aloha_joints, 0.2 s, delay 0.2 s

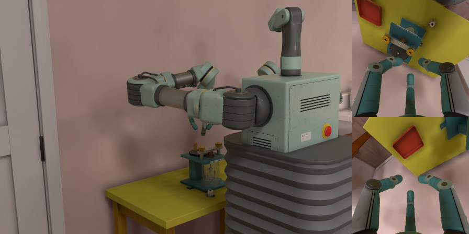R joints 63 61 -45 130 -165 139 159, 456 -342 247, 39 -12 -92, 86 41 31, 39, tips 0 -28 146, 23 14 146, -23 14 146. L joints 94 18 -82 118 -136 109 -151, 450 -18 263, 30 -17 -94, -75 56 -34, 40, tips 0 28 147, 24 -14 147, -24 -14 147. Torso joints 397. Base. Camera -829 1146 661, 76 -62 -20, -63 -77 -3
[1.649, 0.312, -1.436, 2.054, -2.372, 1.894, -2.644, 0.28, 0.000, 0.028, 0.147, 0.024, -0.014, 0.147, -0.024, -0.014, 0.147, 1.092, 1.071, -0.782, 2.266, -2.874, 2.418, 2.778, 0.27, 0.000, -0.028, 0.146, 0.023, 0.014, 0.146, -0.023, 0.014, 0.146, 0.397, 0.000, 0.000, 0.000]

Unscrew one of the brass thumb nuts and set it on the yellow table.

[1.644, 0.282, -1.452, 1.966, -2.320, 1.898, -2.703, 0.28, 0.000, 0.028, 0.147, 0.024, -0.014, 0.147, -0.024, -0.014, 0.147, 1.092, 1.071, -0.782, 2.266, -2.873, 2.418, 2.778, 0.28, 0.000, -0.028, 0.146, 0.024, 0.015, 0.147, -0.024, 0.015, 0.147, 0.397, 0.000, 0.000, 0.000]
